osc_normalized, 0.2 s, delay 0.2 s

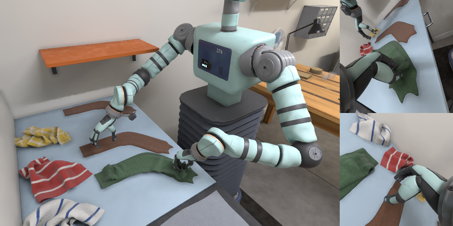R 572 -59 871, 0 0 -100, 100 1 0, 53, tips 12 6 104, 18 72 105, 4 72 105. L 364 186 820, 0 1 -100, -58 82 0, 1, tips 14 -36 102, 18 -50 105, 4 -50 104. Base. Camera 727 594 1414, -49 -69 -53, -83 56 3

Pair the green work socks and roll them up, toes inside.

[0.000, 0.000, 0.000, 0.000, 0.000, 0.000, -0.32, 0.000, 0.000, 0.000, 0.000, 0.000, 0.000, 0.000, 0.000, 0.000, -0.008, 0.015, -0.004, -0.010, -0.009, 0.000, 0.86, -0.016, 0.138, 0.050, 0.000, -0.095, 0.031, -0.002, -0.055, 0.019, 0.000, 0.000, 0.000]
